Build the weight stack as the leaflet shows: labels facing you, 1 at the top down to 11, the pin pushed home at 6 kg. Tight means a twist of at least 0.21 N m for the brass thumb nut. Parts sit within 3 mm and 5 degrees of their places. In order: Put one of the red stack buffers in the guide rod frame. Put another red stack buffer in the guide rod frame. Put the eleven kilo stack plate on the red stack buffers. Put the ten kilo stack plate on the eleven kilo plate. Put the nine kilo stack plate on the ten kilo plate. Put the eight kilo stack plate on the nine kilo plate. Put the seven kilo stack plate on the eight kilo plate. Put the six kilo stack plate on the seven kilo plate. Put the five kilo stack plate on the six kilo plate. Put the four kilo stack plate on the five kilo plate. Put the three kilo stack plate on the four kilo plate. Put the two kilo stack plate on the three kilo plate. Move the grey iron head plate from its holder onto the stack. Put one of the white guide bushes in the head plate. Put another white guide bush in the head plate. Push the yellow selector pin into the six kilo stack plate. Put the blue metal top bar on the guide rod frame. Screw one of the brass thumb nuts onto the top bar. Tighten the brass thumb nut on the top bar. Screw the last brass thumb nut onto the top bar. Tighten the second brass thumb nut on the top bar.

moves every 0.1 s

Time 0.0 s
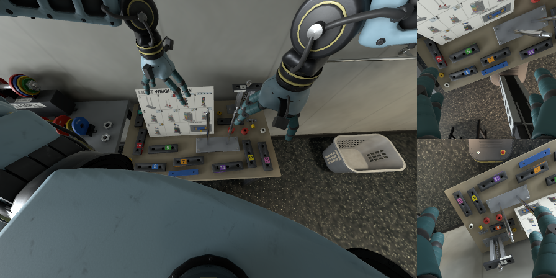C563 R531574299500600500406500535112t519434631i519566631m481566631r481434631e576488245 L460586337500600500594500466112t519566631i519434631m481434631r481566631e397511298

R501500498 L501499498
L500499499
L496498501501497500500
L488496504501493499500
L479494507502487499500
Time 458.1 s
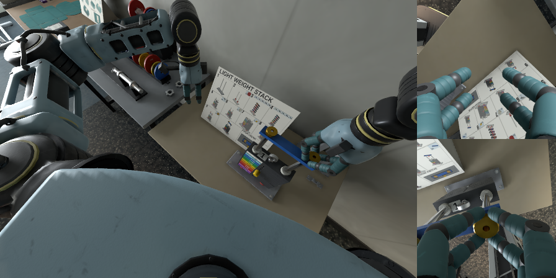C563 R562584279500600500547500412003t519491629i519509629m481509629r481490629e619549231 L481595343499600500493500600037t519527631i519474631m481473631r481526631e409548319

R499503498500549500500
R499503498500563500500e501496498
R499503498500569500500
R499503498500571501500
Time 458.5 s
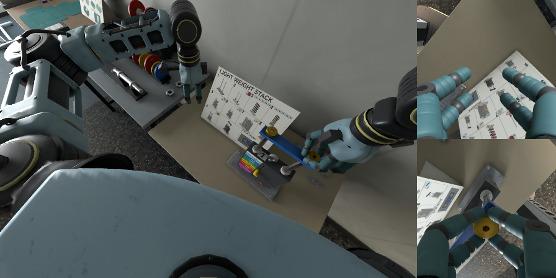C563 R563584279500600500481500402002t519491629i519509629m481509629r481490629e619548231 L481595343499600500493500600037t519527631i519474631m481473631r481526631e409548319

R499503498500571501500
R499503499499571501500
R499503499499571500500
R499503499499571500500
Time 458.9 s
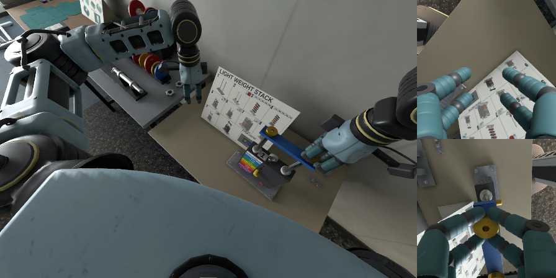C563 R562584279500600500416500445002t519491630i519509629m481509629r481490629e619548231 L481595343499600500493500600037t519527631i519474631m481473631r481526631e409548319

R499503498499571500500
R499503498500571500500i501486493m501488494r501514493e501496498
R500503498500571501500
R500502498500571501500
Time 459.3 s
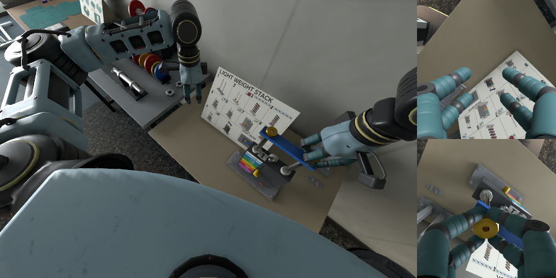C563 R562584279500600500402500522002t519491629i519509629m481509629r481490629e619547230 L481596343499600500493500600037t519527631i519474631m481473631r481526631e409548319

R499502498500571501500
R499502498499571500500
R499502498499571500500
R499502498499571500500e500497499 Le501500501
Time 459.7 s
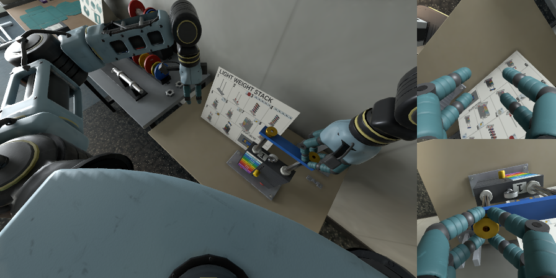C563 R562584279500600500448500585002t519491629i519509629m481509629r481490629e619547230 L481595343499600500493500600037t519527631i519474631m481473631r481526631e409548319

R499502498500571500500
R499502498500571500500
R499502498500571501500
R499502498500571501500
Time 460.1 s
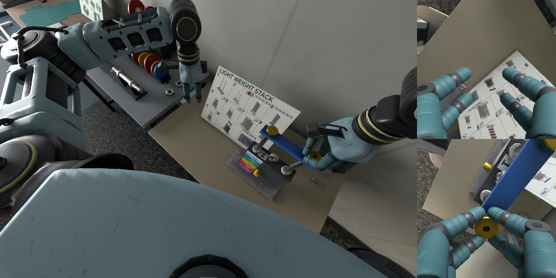C563 R563583279500600500525500597002t519491629i519509629m481510629r481491629e619544230 L481594343499600500493500600037t519527631i519474631m481473631r481526631e409547319

R499502498500572500500
R499502498500572500500e500496499
R499502498500571500500
R499502498500571500500
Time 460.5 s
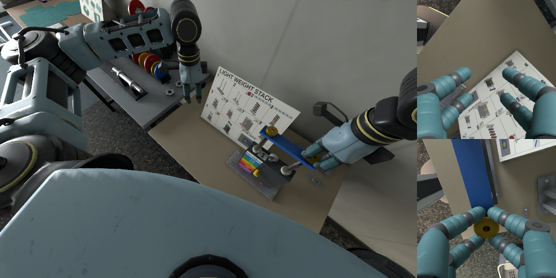C563 R563584279500600500587500549002t519491629i519509629m481510629r481491629e619544230 L481595343499600500493500600037t519527631i519474631m481473631r481526631e409547319

R499502498500571500500t499508496i501485493m501487494r501513494
R499502498500571500500
R499502498500567500500
R499502498500549500500
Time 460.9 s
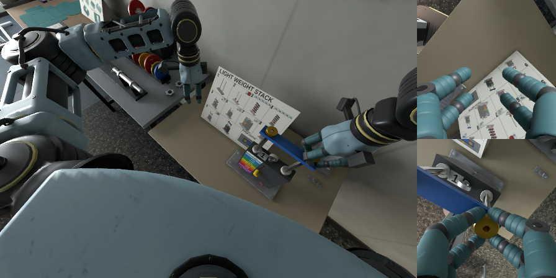C563 R563584279500600500597500474002t519491629i519509629m481510629r481491629e619544229 L481595343499600500493500600037t519527631i519474631m481473631r481526631e409547319

hold
R499502498500511500500
Ri501485493m501488495r501513495
hold
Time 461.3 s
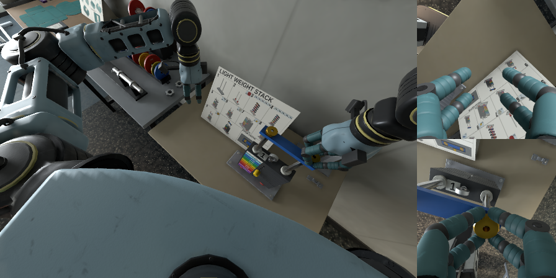C563 R563584279500600500591500459002t519491629i519509629m481510629r481491629e619543230 L481595343499600500493500600037t519527631i519474631m481473631r481526631e409547319

hold
R499502498500495500500t499504498i501492496m501494497r501507497
R499502498500487500500t500501500i500499500m500499500r500500499
R499502498500469500500t500498500i500502500m500502500r500498500e500498499
R499502498500450500500t500496500i500504500m500504500r500496500
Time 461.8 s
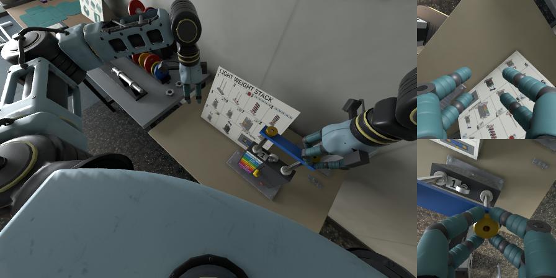C563 R563584279500600501596500472005t520491629i519511630m481510629r481489629e619543230 L481595343499600500493500600037t519527631i519474631m481473631r481526631e409547319

R499502498500436500500t499491501i500507501m500508501r500493501
R499501498500430500500t499489502i500509501m500511502r500490501
R499500499500428500500t499489502i500509501m500512502r500492501
R500499499500428500500t500495501i500506501m500506502r500496501
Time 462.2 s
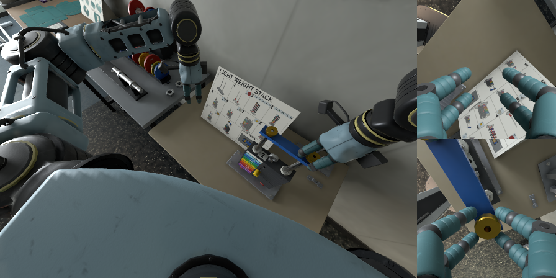C563 R562584279500600500589500545024t519480631i519520631m481520630r481481630e619544230 L481595343499600500493500600037t519527631i519474631m481473631r481526631e409547319

R500500499500428500500t500499500i500502500m500501500
R500500499500428500500i500499500m500499500e500501500
R500500499500428500500
R499500499500428500500i500499500m500499500
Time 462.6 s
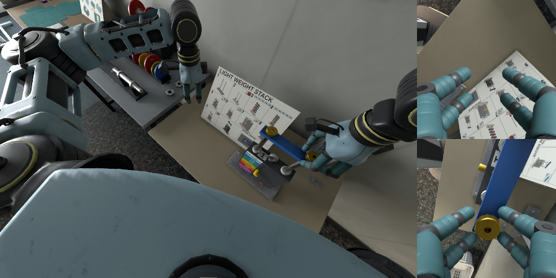C563 R562585279500600500528500596027t519478631i519521631m481522631r481479631e619545230 L481595343499600500493500600037t519527631i519474631m481473631r481526631e409547319

R499500499500429500500r500499500
R499500499500429500500
R500499500501428500500
R500499499500428500500e501502501
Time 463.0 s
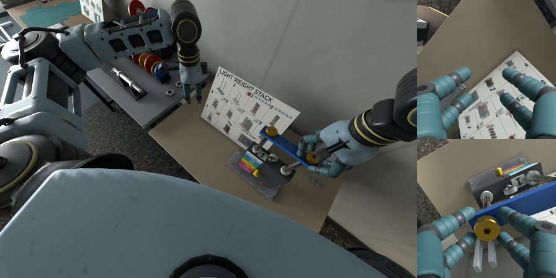C563 R562585279499600500449500586027t519478631i519521631m481521631r481479631e619546230 L481595343499600500493500600037t519527631i519474631m481473631r481526631e409547319

R500499499500428500500
R499500499500428500500
R499500499501428500500
R499500499501428500500
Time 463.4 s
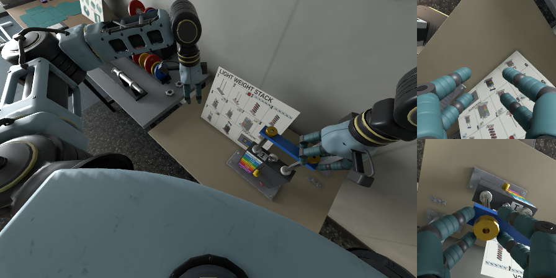C563 R562585279499600500402499522027t519478631i519521631m481521631r481479631e619547230 L481595343499600500493500600037t519527631i519474631m481473631r481526631e409547319

R500500499501428500500e500500500
R500500499500428499500
R500500499500428499500
R499499499500428500500
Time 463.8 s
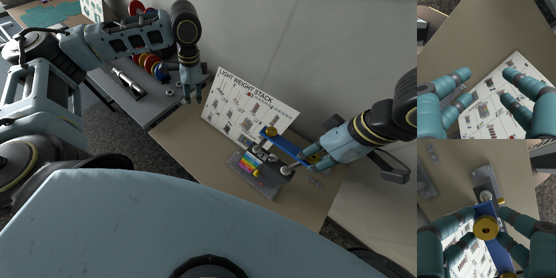C563 R562585279500600500418500443027t519478631i519521631m481521631r481479631e619548231 L481595343499600500493500600037t519527631i519474631m481473631r481526631e409548319

R499499499500428500500
R499500498501428500500
R500500498501428500500
R500500498501428500500e500500499
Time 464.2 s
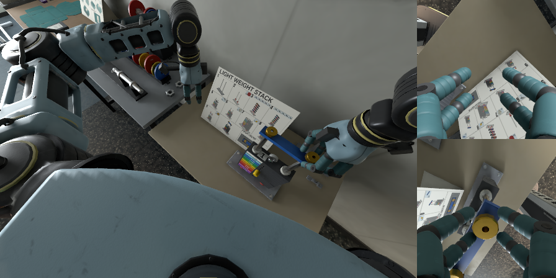C563 R562585279500600500486500401027t519478631i519521631m481521631r481479631e619549231 L481595343499600500493500600037t519527631i519474631m481473631r481526631e409548319

R500499499501429500500
R500499499500432500500
R499499499500451500500
R499500499500473500500
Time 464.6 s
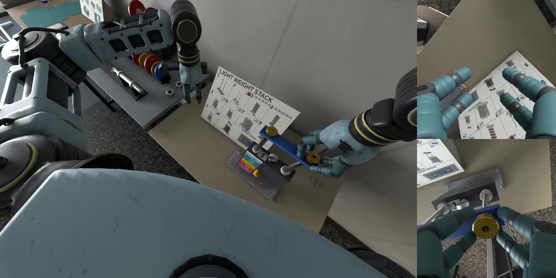C563 R562585279500600500557500418027t519478631i519521631m481521631r481479631e619549231 L481595343499600500493500600037t519527631i519474631m481473631r481526631e409547319

hold
hold
hold
hold
R500499499500501500500t500505500i500496500m500496500r500505500
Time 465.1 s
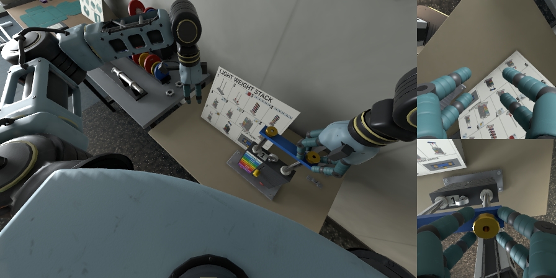C563 R562585279500600500564500423027t519479631i519521631m481521631r481479631e619550231 L481595343499600500493500600037t519527631i519474631m481473631r481526631e409547319

R500499499500502500500
R500499499500504500500i500495500m500496500
R500499499500505500500t500505500i500496500m500496500r500505500
R499499499500509500500i500496500m500496500r500505500
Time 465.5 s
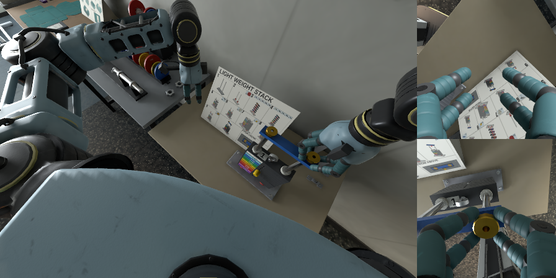C563 R562585279500600500561500421016t519485631i519516631m481516631r481484631e619550231 L481595343499600500493500600037t519527631i519474631m481473631r481526631e409547319

R499499499500514500500t500502500i500498500m500498500r500502500
R499500499500531500500t500506497i500489496m500490496r500510496
R500500499500549500500t500513494i500480491m500480491r500519491
R500500498500563500500t500508496i500487494m500488494r500512494
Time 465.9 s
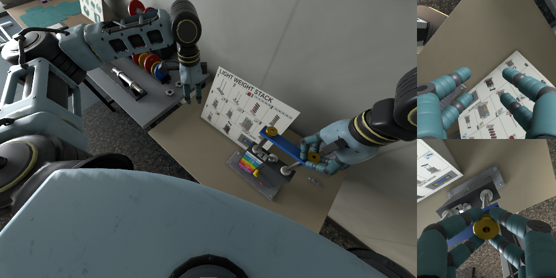C563 R562585279499600500527500404005t519489629i519510629m481509629r481491629e619549231 L481595343499600500493500600037t519527631i519474631m481473631r481526631e409547319

R499499498500569499500t500507497i500487494m500488495r500512494e500496501
R499499499500570499500t499508497i500485493m500487494r500515493
R499498499500570500500t499511495i500483491m500485492r500518490
R499498499500571500500t499513494i500480489m500482490r500521488
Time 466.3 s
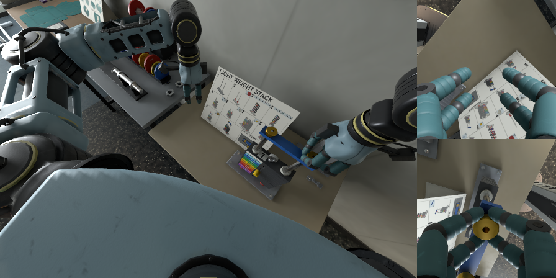C563 R562585279500600500450500413004t519490629i519510629m481509628r481491629e619549231 L481595343499600500493500600037t519527631i519474631m481473631r481526631e409547319

R499498498500571500500t499514493i500478487m500480488r500523487
R499498498499571500500i500477487m500479488r500523487e501496500
R499498498500571500500t499515493i500476487m500478488r500523487
R500498498500571500500i500477487m500479488
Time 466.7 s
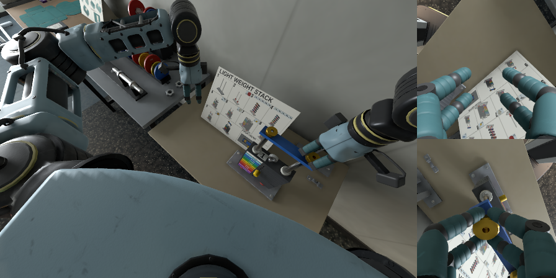C564 R562585279500600500403500476002t519491628i519509629m481508628r481491629e619547230 L481595343499600500493500600037t519527631i519474631m481473631r481526631e409547319

R500498498500571500500t499514494i500478488m500480489
R500498498500570501500t499512494i500479488m500481489r500521488
R499498498500570501500t499510496i500481490m500482491r500519490e500496500
R499498498500570501500t499509496i500483491m500484492r500517491
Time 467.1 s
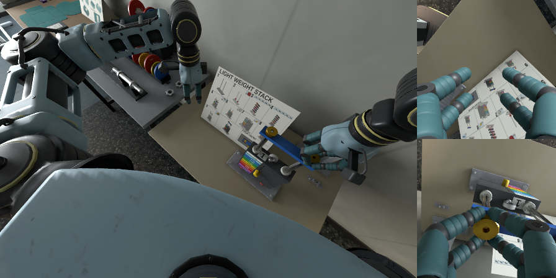C563 R562585279499600500415499553002t520491629i519509629m481508629r481491629e619547230 L481595343499600500493500600037t519527631i519474631m481473631r481526631e409547319

R499498497500571500500t499508497i500484492m500486493r500516492
R499498497500571500500t499507497i500486493m500487494r500515493
R499498497500571500500i500487493m500488494r500513493
R499498497500571500500t499506498i500488494m500489495r500512495e500495500 Le500500501
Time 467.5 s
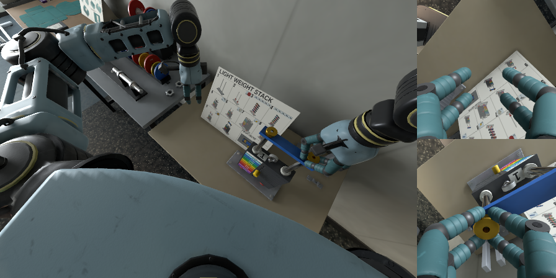C564 R562585279500600500480500598003t520491629i519510630m481509629r481491629e619546229 L481595343499600500493500600037t519527631i519474631m481473631r481526631e409547319

R499498498500571500500t499505498m500490495r500511495
R498498498500571501500i500489494
R498499498500570501500t499504498i500489495m500491496r500510496
R498499498500570501500t499503499i500490496m500492497r500509496
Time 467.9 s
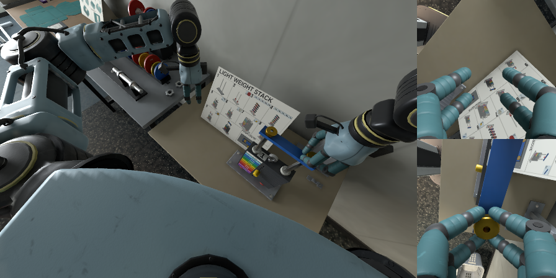C563 R562585279499600500557500582004t519491629i519510630m481509629r481491629e619545229 L481595343499600500493500600037t519527631i519474631m481473631r481526631e408547319

R499498498500570500500i500491496
R499498498500571500500r501508497e499495500
R499499498500571500500t499503499m501492497
R499499498500571500500i501492497m501493497r501507497
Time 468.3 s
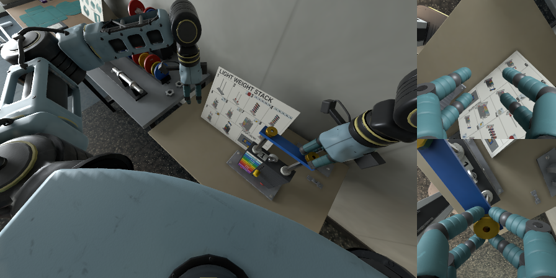C563 R562585279500600500599500516005t519490630i519511630m481509629r481491630e619544229 L481595343499600500493500600037t519527631i519474631m481473631r481526631e409547319

R499499498500567500500t499502499i501493497m501494497r501506497
R499498498500548500500i501494497m501495497
R499498498500527500500t499501500i501494498m501496498r501505498
Rt499502499i501494497m501495498r501506497
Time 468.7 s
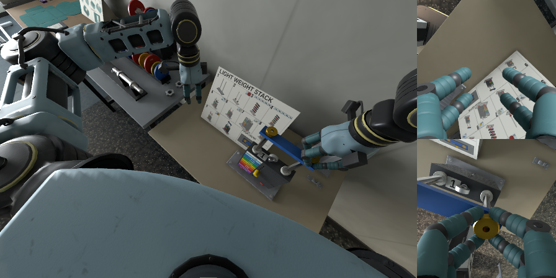C563 R562585279500600500594500465005t519489630i519511630m481510629r481490630e619544229 L481595343499600500493500600037t519527631i519474631m481473631r481526631e409547319

Rt499504498i501491496m501493497r501508496
Ri501492496m501493497r501508496
Ri501491496m501492497r501508496
R499498498500497500500t499502499i500496498m500496498r500504498
R499498498500492500500t500500501i500501500m500501500r500499500
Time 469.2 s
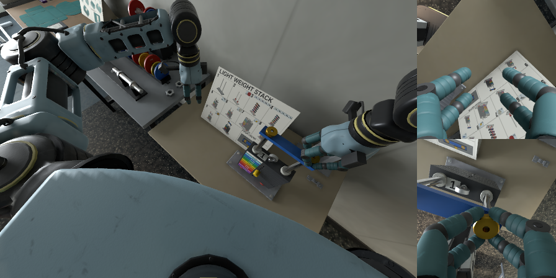C563 R562585279500600500593500464005t519490629i519510630m481509629r481490629e619544229 L481595343499600500493500600037t519527631i519474631m481473631r481526631e409547319

R499498498500478500500t500498500i500502500m500503500r500498500
R499499498500459500500t500495500i500504500m500505500r500496500
R499499499500442500500t499491500i500507500m500508500r500492500e500500501
R499499499500432500500t499490501i500508501m500510502r500491501
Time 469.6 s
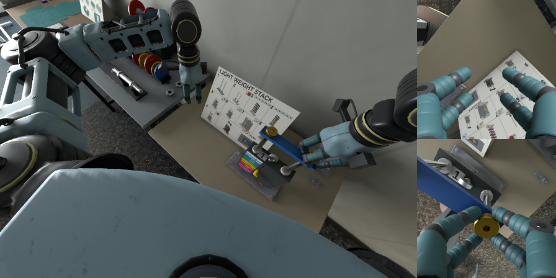C563 R562585279500600500600500500015t519485630i519516630m481514629r481486630e619544229 L481595343499600500493500600037t519527631i519474631m481473631r481526631e409547319

R499499499500429500500i500508501m500509502
R499499499501429500500t500497501i500504501m500504502r500496501
R500500499501429500500i500501500
R500500499500429500500t500501500
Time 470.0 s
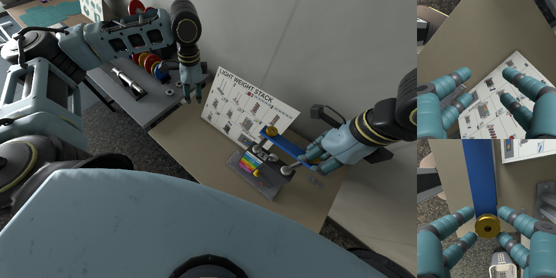C563 R562584279500600500569500573028t519478631i519522631m481521631r481479631e619545230 L481595343499600500493500600037t519527631i519474631m481473631r481526631e409547319

R500500499500429500500e500502501
R499500499500428500500 Le500503500
R499500499500428500500
R499500499500429500500e501501500
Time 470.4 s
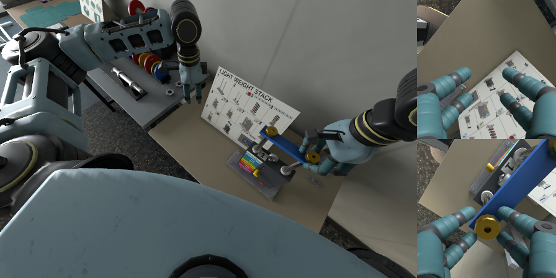C563 R562584279499600500494500600026t519479631i519521631m481521631r481479631e619546230 L481595343499600500493500600037t519527631i519474631m481473631r481526631e409548319

R500499499500429500500
R500499499501429500500
R500499499501429500500
R499500499501429500500
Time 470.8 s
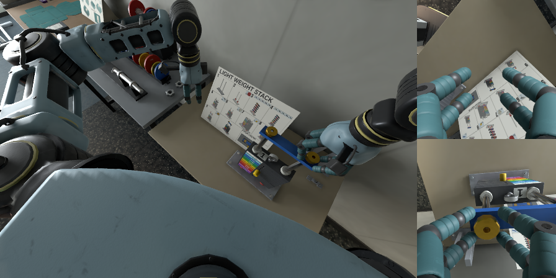C563 R562585279499600500424499565026t519479631i519521631m481521631r481479631e619546230 L481595343499600500493500600037t519527631i519474631m481473631r481526631e409548319

R499500499500429500500
R499500499500428499500
R500500499500428499500e500500503
R500499499501428500500
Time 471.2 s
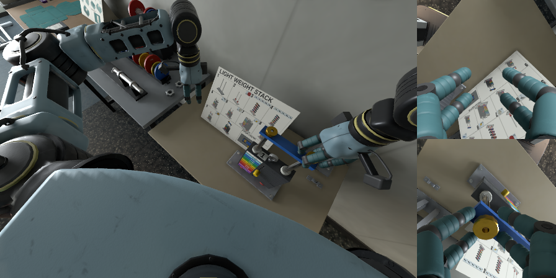C563 R562585279500600500401500489026t519479631i519521631m481521631r481479631e619548231 L481595343499600500493500600037t519527631i519474631m481473631r481526631e409548319

R500499499501429500500
R499499499500429500500
R499500499500429499500
R499500499500429500500
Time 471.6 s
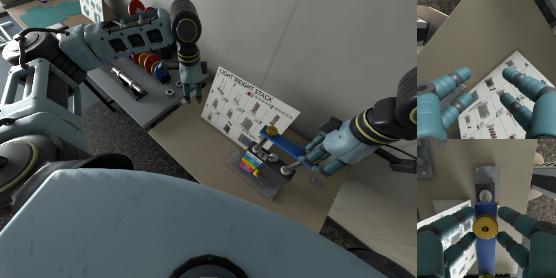C563 R562584279500600500440499420026t519479631i519521631m481521631r481479631e619548231 L481595343499600500493500600037t519527631i519474631m481473631r481526631e409548319

R500500499501429500500
R500499499501429500500e499501501
R500499498501429500500
R500499498500429500500
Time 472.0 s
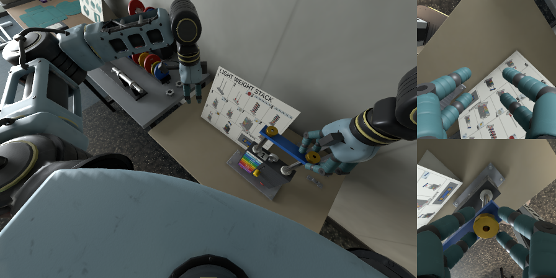C563 R562584279500600500516500401026t519479631i519521631m481521631r481479631e619549231 L481595343499600500493500600037t519527631i519474631m481473631r481526631e409548319

R499500498500441500500
R499500499500462500500
hold
hold
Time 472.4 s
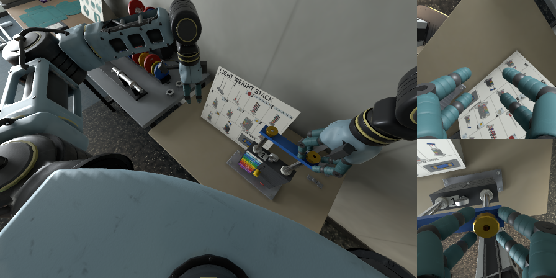C563 R562584279500600500564500423026t519479631i519521631m481521631r481479631e619549232 L481595343499600500493500600037t519527631i519474631m481473631r481526631e409548319

hold
hold
R500500499500501500500t500504500i500495500m500494499r500505500
R500501499500502500500
R500501499500504500500t500504500
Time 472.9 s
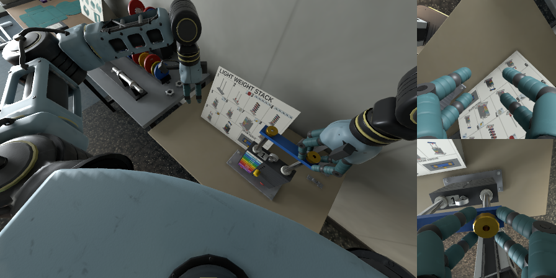C563 R562584279500600500564500423021t519482631i519518631m481518631r481482631e619550232 L481595343499600500493500600037t519527631i519474631m481473631r481526631e409548319

R500500499501506500500t500504500i500495500m500495500r500505500
R499500499501509500500t500504500i500495500r500504500
R499499499500515500500t500503499i500495498m500496498r500505498
R499499499500531500500t500513494i500479490m500480490r500520490
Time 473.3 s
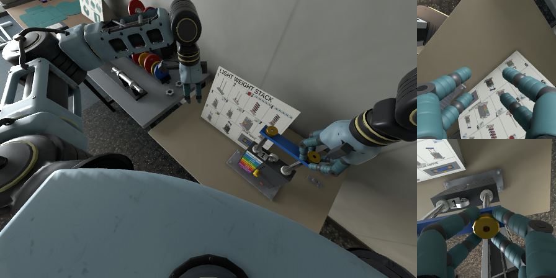C563 R562584279500600500556500417013t519485631i519514631m481513631r481487631e619550231 L481595343499600500493500600037t519527631i519474631m481473631r481526631e409548319

R499499499500549500500t500515493i500477488m500478488r500523488e500494500
R499499499500562500500t500511496i500482492m500484493r500516493
R500499499500568500500t499512495i500480490m500487494r500513494
R500499499499570500500t499514494i500477488m500488494r500513494
